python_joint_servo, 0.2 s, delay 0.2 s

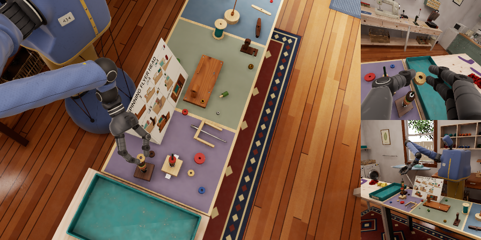R joints 128 39 -125 131 -84 -41 -87, 792 -303 327, 80 -30 -51, -18 -94 27, 26, tips 0 -23 178, 15 28 178, -15 23 181. Torso joints 648. Base. Camera 1058 -456 1430, -20 30 -93, 78 62 3
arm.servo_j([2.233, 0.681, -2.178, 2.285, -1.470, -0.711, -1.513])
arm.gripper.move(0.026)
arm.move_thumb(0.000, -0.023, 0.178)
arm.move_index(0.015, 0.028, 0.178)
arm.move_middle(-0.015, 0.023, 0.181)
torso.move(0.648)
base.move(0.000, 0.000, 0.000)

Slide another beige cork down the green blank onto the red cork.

arm.servo_j([2.222, 0.416, -2.293, 2.213, -1.475, -0.651, -1.230])
arm.gripper.move(0.011)
arm.move_thumb(0.000, -0.017, 0.177)
arm.move_index(0.015, 0.027, 0.178)
arm.move_middle(-0.015, 0.012, 0.177)
